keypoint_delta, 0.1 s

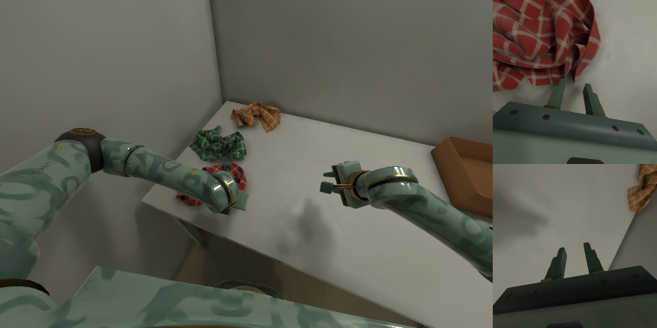R 263 439 278, -4 80 59, -28 -58 76, 34. L -45 516 245, 8 94 33, 97 0 -24, 34. Base. Head 9 52. Camera 550, 0 78 62, 100 0 0

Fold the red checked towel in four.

R500500500 L501510507501500500501500500 B500500500
